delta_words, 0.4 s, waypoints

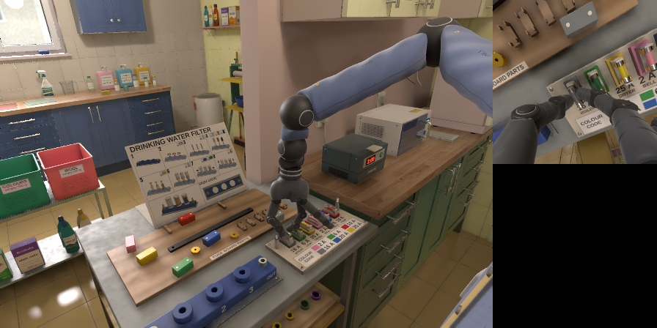R 101 547 721, -4 100 -5, 99 5 13, 61, tips 0 -13 177, 15 12 177, -15 129 153. Base. Camera 596, -1 41 91, 100 4 0

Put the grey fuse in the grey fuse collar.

R down 8 near 2 tipaway 0 close 16t500503498i500495498m500500500 B500500499
